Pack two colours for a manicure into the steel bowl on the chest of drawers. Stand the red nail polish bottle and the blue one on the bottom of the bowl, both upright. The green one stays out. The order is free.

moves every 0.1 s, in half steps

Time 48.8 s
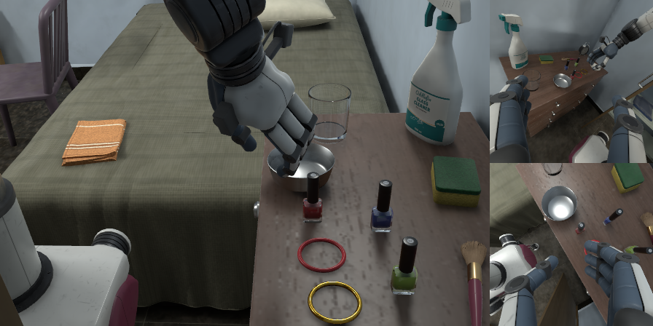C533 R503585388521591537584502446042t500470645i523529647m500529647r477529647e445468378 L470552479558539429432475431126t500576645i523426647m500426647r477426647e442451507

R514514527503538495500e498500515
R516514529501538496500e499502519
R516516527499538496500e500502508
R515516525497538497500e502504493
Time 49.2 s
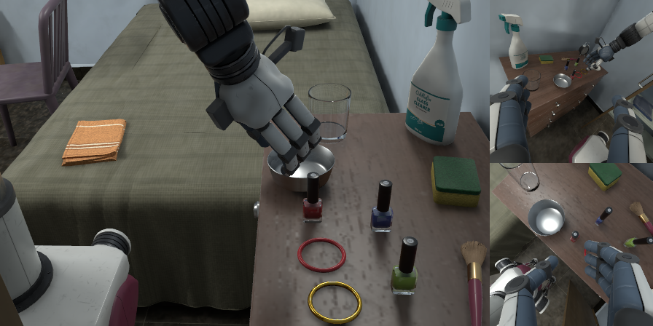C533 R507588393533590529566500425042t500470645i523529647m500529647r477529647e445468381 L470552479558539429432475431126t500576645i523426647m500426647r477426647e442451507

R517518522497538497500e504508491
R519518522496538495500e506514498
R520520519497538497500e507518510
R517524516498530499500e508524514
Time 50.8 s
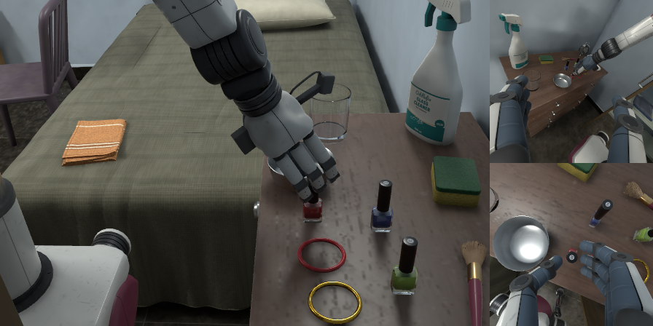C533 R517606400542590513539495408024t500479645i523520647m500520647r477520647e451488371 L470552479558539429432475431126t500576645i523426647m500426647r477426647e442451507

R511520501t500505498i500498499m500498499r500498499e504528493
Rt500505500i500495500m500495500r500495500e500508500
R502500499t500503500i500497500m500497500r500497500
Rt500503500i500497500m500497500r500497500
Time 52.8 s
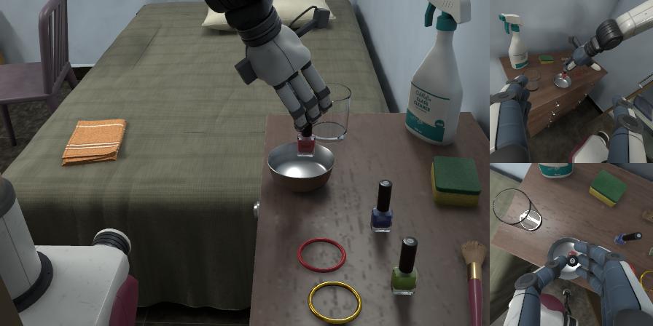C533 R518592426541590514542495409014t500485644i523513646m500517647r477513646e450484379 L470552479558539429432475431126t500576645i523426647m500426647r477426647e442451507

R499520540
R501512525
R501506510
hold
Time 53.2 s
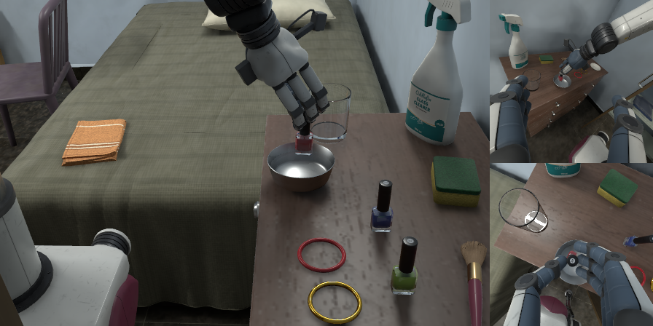C533 R518595431541590514542495409014t500485644i523513646m500517647r477513646e450488383 L470552479558539429432475431126t500576645i523426647m500426647r477426647e442451507

R499500498
hold
hold
hold
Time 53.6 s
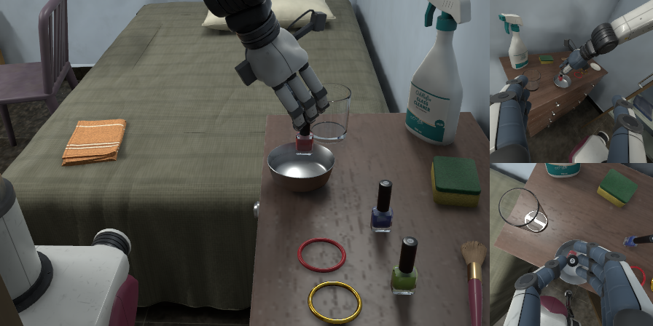C533 R518595431541590514542495409014t500485644i523513646m500517647r477513646e450488383 L470552479558539429432475431126t500576645i523426647m500426647r477426647e442451508

R500518500
R498538501
R498546501
R498540501
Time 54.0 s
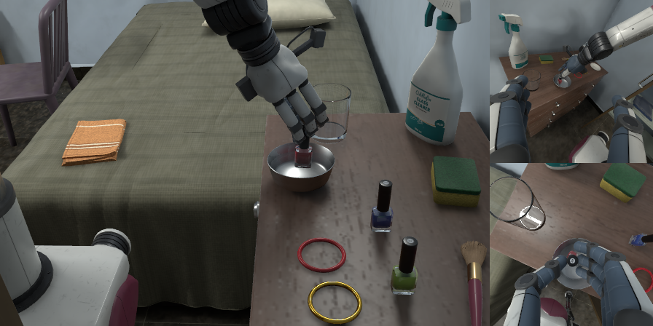C533 R517601431541590514542495409014t500485644i523513646m500517647r477513646e451493384 L470552479558539429432475431126t500576645i523426647m500426647r477426647e442451508

R498530501
R500520500
R500510500
hold
hold
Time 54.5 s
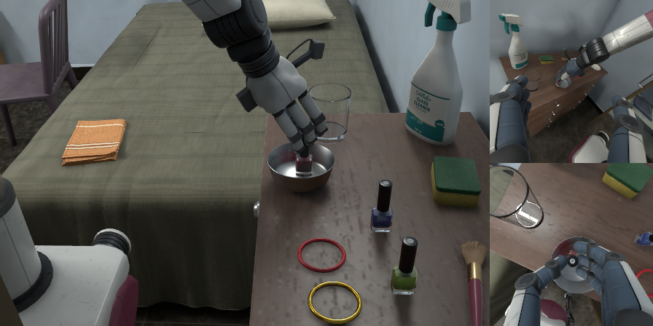C533 R517605431541590514542495409015t500484645i523513646m500517647r477513646e451497385 L469552479558539429432475431126t500576645i523426647m500426647r477426647e442451507

Rt500502500
Rt500501500m500499500
Rt500499500i500501500m500501500r500501500
Rt500498500i500503500m500502500r500503500
Rt500496500i500504500m500503500r500504500
Rt500496500i500504500m500504500r500504500
R500500500i500504500m500502500r500504500
Rt500497500
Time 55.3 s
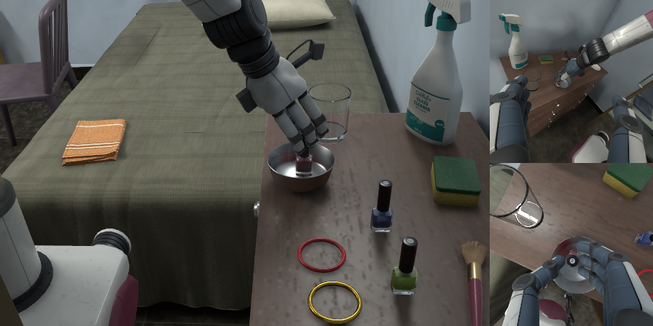C533 R517606431541590514542495409022t500481645i523517646m500521647r477517646e451497386 L470552479558539429432475431126t500576645i523426647m500426647r477426647e442451508

R500496500t500496500i500505500m500502499r500505500
R501476498t500490500i500510500m500508499r500510500
R504454493m500508500
R511436478500506500500t500493500i500507500r500507500
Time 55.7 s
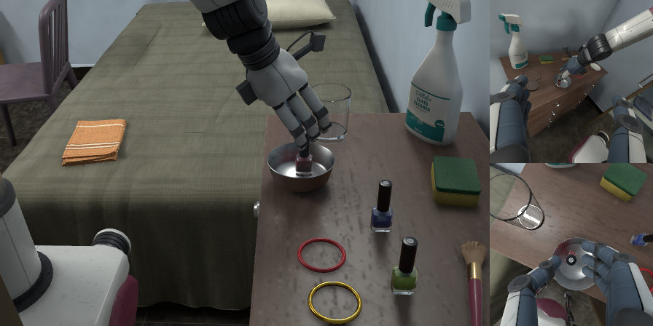C533 R517602430541590514542495409032t500475645i523524646m500524646r477524646e451493384 L470552479558539429432475431126t500576645i523426647m500426647r477426647e442451508

R519432457500512500500t500496500e494444471
R534454430500520500500
R543482409500524500500
R549502401499526498500
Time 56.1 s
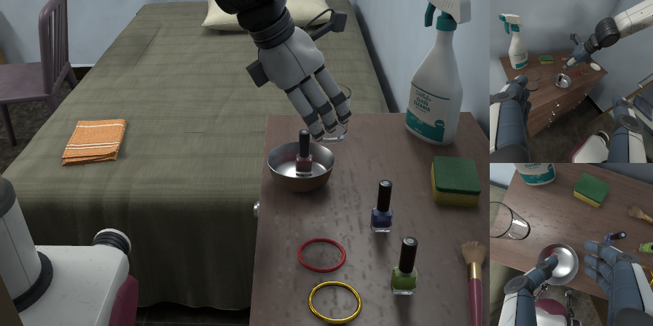C533 R523591419543590510532495405041t500470645i523529646m500528647r477529646e451486376 L469552479558539429432475431126t500576645i523426647m500426647r477426647e442451507

R550510403499526498500
R543518415499522498500
R538520429499520498500
R530522450499516498500
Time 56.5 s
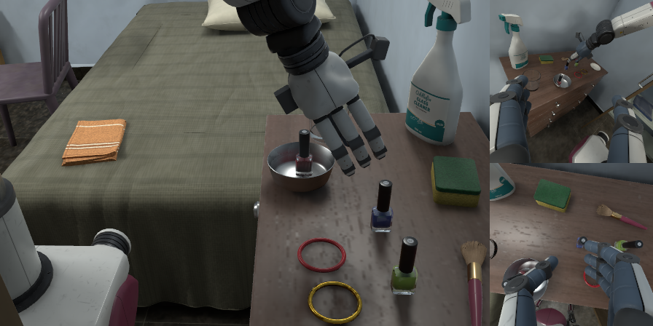C533 R534594398545589501513495401041t500470645i523529646m500528647r477529646e452493368 L469552479558539429432475431126t500576645i523426647m500426647r477426647e442451507

R521520471500510500500
R513510486
R505504495499502498500
hold
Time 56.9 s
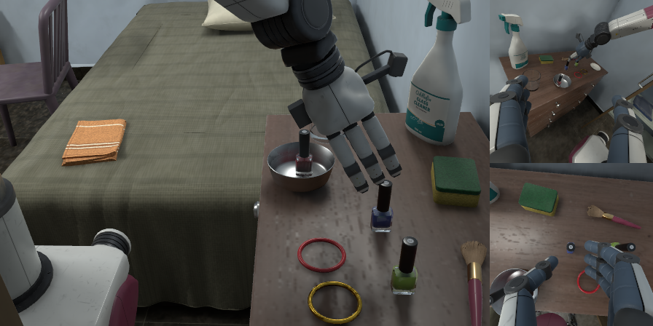C533 R537597394545589499508495400041t500470645i523529646m500528647r477529646e452498367 L470552479558539429432475431126t500576645i523426647m500426647r477426647e442451507

hold
R506514500t500503500i500496500m500497500r500496500
R515528500i500499500m500498500r500499500
R521540500i500498500m500497500r500498500
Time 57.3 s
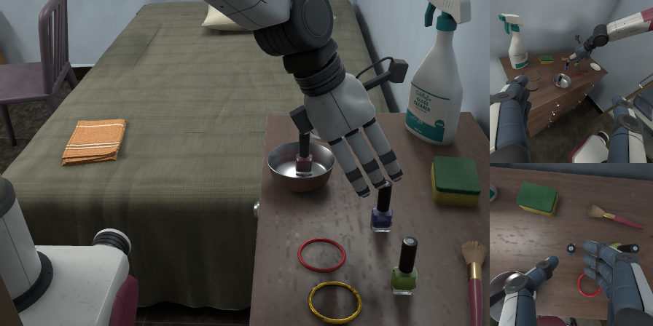C533 R538600394545589499508495400038t500471645i523527646m500527647r477527646e452502368 L469552479558539429432475431126t500576645i523426647m500426647r477426647e442451507

R523542502t500508500i500492500m500491500r500492500
R519536501t500512500i500489500m500488500r500489500
R513526501t500511500i500489500r500489500
R506514500t500503499i500499500m500498499r500499500
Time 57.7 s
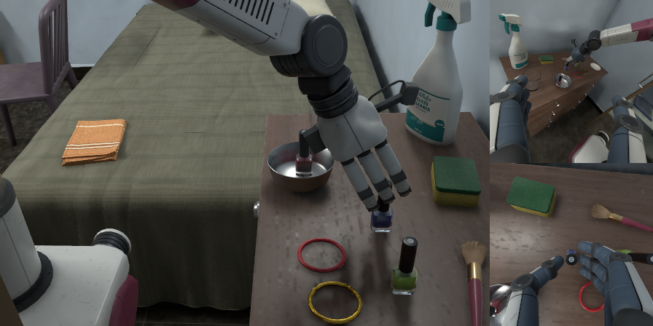C533 R542607394545589499508495400019t500480645i523518646m500517647r477518646e452514371 L470552479558539429432475431126t500576645i523426647m500426647r477426647e442451507

Rt500502500i500498500m500497500r500498500
R502500499t500502500m500499500
Rt500504499i500497499m500497499r500497499
Rt500504499
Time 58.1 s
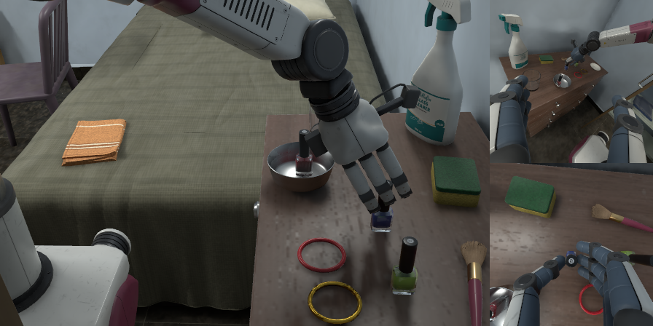C533 R542608394546589499508495400015t500483645i523516646m500516647r477516646e451515371 L470552479558539429432475431126t500576645i523426647m500426647r477426647e442451507

Rm500497499
Ri500499500r500499500
hold
R500496500
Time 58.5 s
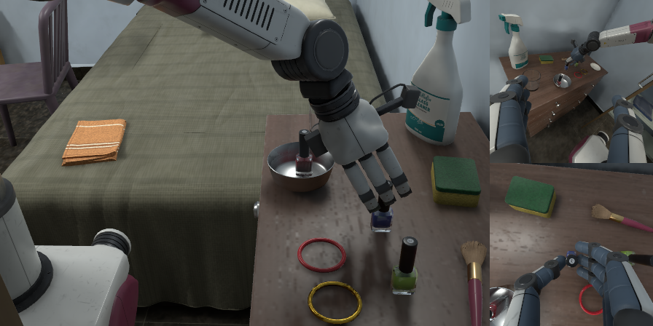C533 R542608394546589499508495400015t500484644i523515646m500516646r477515646e451515371 L470552479558539429432475431126t500576645i523426647m500426647r477426647e442451507

R497480503
R494460508500498500500
R479444520500490500500e507422490
R465436537501482502500e502406491 Le500498500
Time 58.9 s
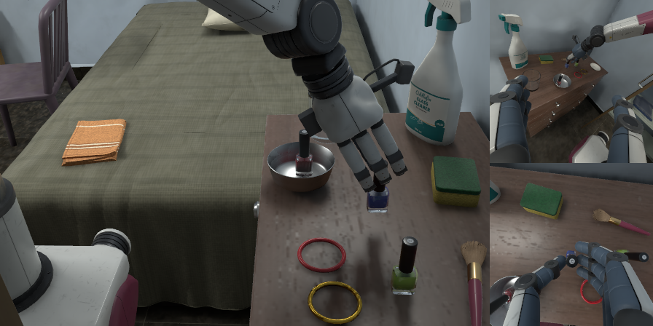C533 R540601396546589501511495401015t500484644i523515646m500516646r477515646e452505370 L470552479558539429432475431126t500576645i523426647m500426647r477426647e442451507

R449442554501478502500e496408495
R437456565501474502500e494418508
R431472571501472502500e491430519
R431486571500474500500e491446527
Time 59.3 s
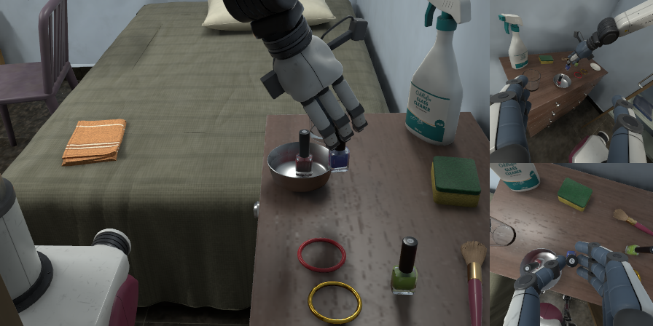C533 R526591411545589510531495405015t500484644i523515646m500516646r477515646e451487371 L470552479558539429432475431126t500576645i523426647m500426647r477426647e442451508

R436502568501476502500m500496499e491464534
R445512557501478502500e494480537
R460520542501484502500e495494528
R472520526500488500500e499502519
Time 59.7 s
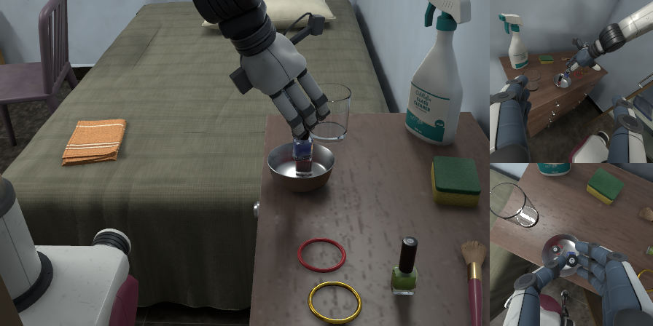C533 R516593422542589516544495410014t500484644i523515646m500516647r477515646e450482379 L470552479558539429432475431126t500576645i523426647m500426647r477426647e442451508

R487512514e500504508
R495506504501498502500e500502500
Re501502502
hold
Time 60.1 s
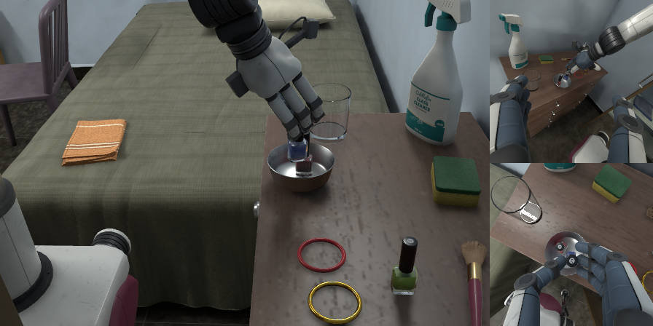C533 R514595423542589517546496411014t500484644i523515646m500516647r477515646e450482381 L470552479558539429432475431126t500576645i523426647m500426647r477426647e442451508

hold
hold
hold
hold
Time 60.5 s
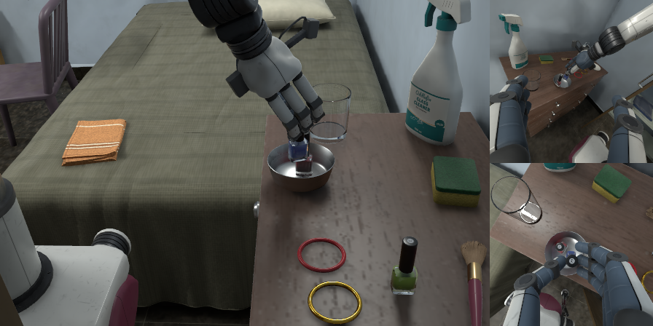C533 R514595423542589517546496411014t500484644i523515646m500516647r477515646e450482381 L470552479558539429432475431126t500576645i523426647m500426647r477426647e442451508

hold
hold
hold
hold
R500502500
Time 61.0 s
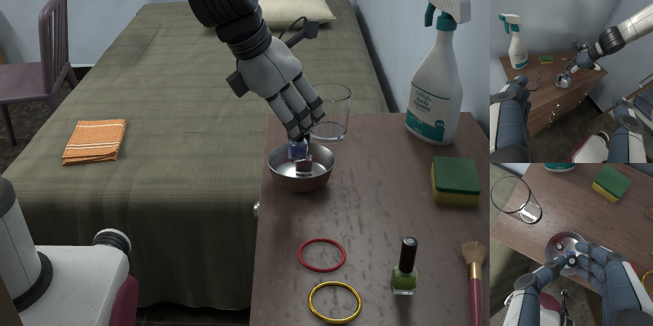C533 R514595423542589517546496411014t500484644i523515646m500516647r477515646e450482381 L470552479558539429432475431126t500576645i523426647m500426647r477426647e442451508

R501514502
R499530502
R498540501
R500540500499500498500
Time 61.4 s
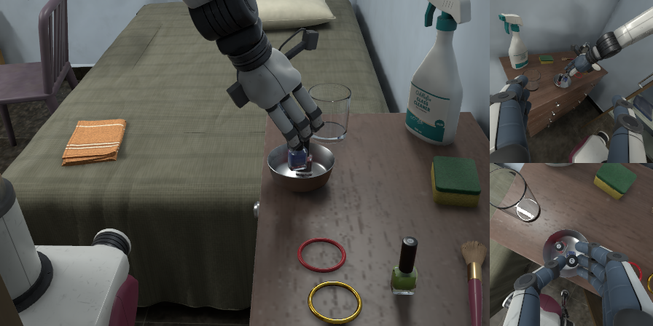C533 R514600423541589517546496411014t500484644i523515646m500516647r477515646e450486383 L470552479558539429432475431126t500576645i523426647m500426647r477426647e442451508

R500536500e503528510
R501528502e505528495
R500522500
R500514500
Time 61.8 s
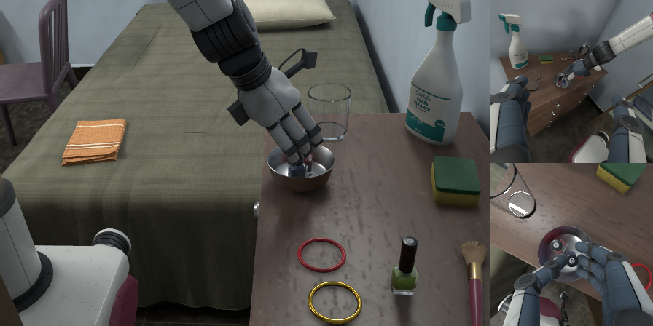C533 R514607423542589517546495411014t500484644i523515646m500516647r477515646e451492383 L470552479558539429432475431126t500576645i523426647m500426647r477426647e442451507

R500506500
hold
hold
Rm500497499
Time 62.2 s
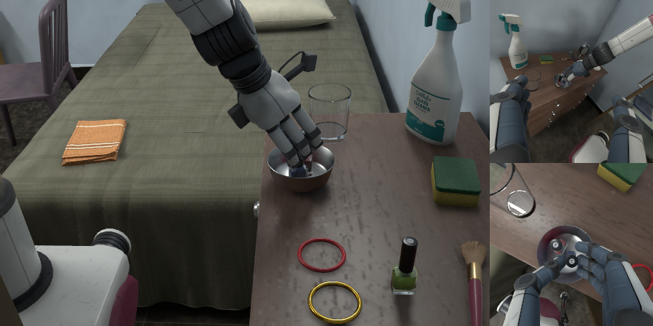C533 R514607423542589517546495411014t500484644i523515646m500515647r477515646e451492384 L469552479558539429432475431126t500576645i523426647m500426647r477426647e442451507

Rt500501500m500499500
Rt500499500i500501500m500501500r500501500
Rt500498500i500503500m500502500r500503500
Rt500496500m500503500
Rt500497500
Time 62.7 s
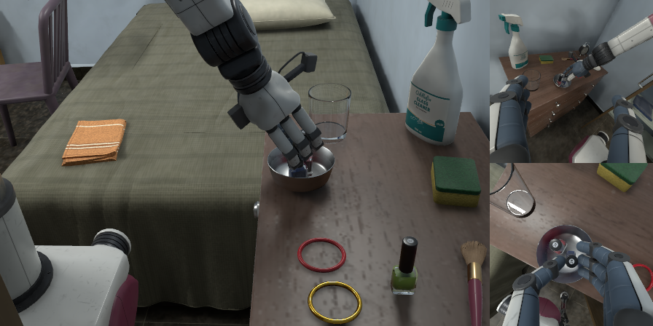C533 R514607423542589517546495411019t500481644i523517646m500518647r477517646e451492384 L470552479558539429432475431126t500576645i523426647m500426647r477426647e442451507

hold
Ri500501500m500502500r500501500
R500498500t500497500i500503500m500503500r500503500
R502482499i500503501r500503501
R502460499t500495501i500505501m500504500r500505501
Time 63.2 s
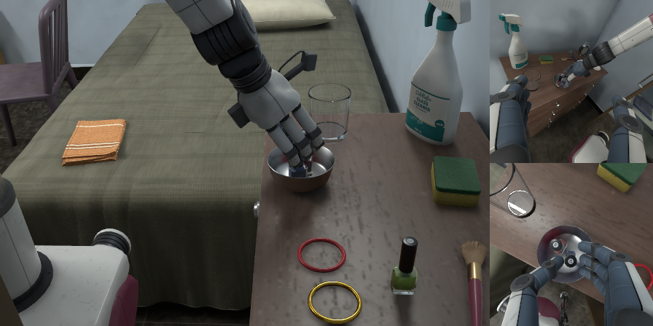C533 R514606423542589517546495411025t500478645i523520646m500521647r477520646e451491383 L470552479558539429432475431126t500576645i523426647m500426647r477426647e442451507

R499436498t500488501i500512501m500511500r500512501
R496420499t500485500i500515500m500514500r500515500
R489412499
R484410496
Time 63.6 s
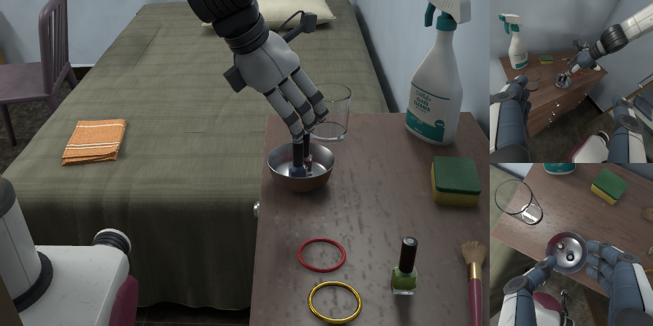C533 R514590423542589517545495411049t500466645i523533647m500533647r477533647e449479378 L470552479558539429432475431126t500576645i523426647m500426647r477426647e442451508

R479418493r500503500
R476428490
R477444492
R481460493
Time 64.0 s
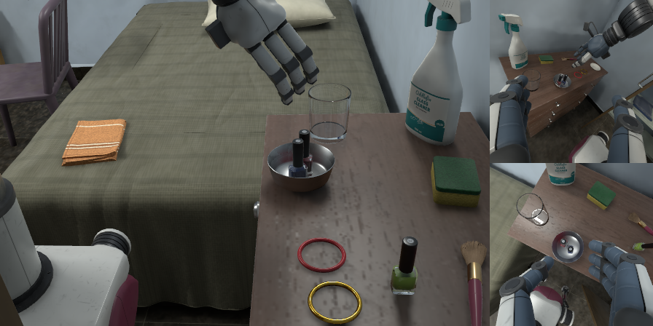C533 R509574421543589517546495411055t500463645i523536647m500535647r477536647e444465373 L469552479558539429432475431126t500576645i523426647m500426647r477426647e442451508

R491480496
R496494499
hold
hold
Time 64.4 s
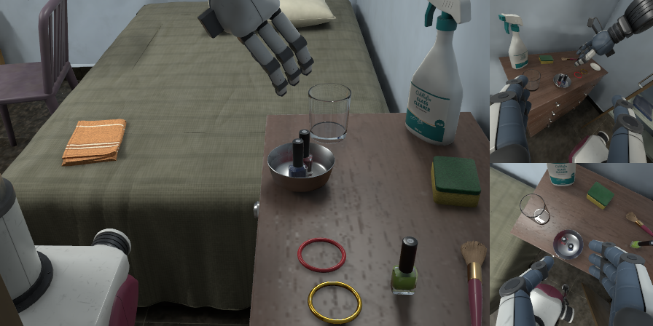C533 R507572420542589517546495411055t500463645i523536647m500535647r477536647e443463372 L470552479558539429432475431126t500576645i523426647m500426647r477426647e442451508

hold
hold
hold
hold
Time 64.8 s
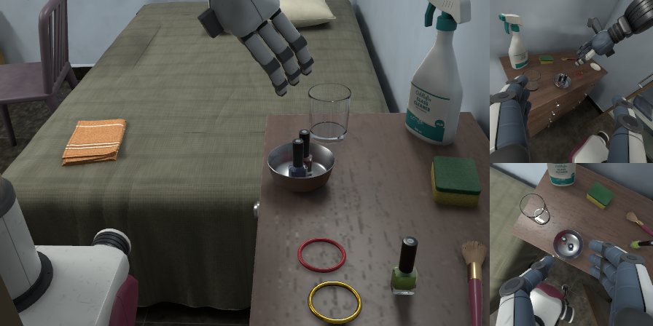C533 R507572420542589517546495411055t500463645i523536647m500535647r477536647e443463372 L470552479558539429432475431126t500576645i523426647m500426647r477426647e442451507

hold
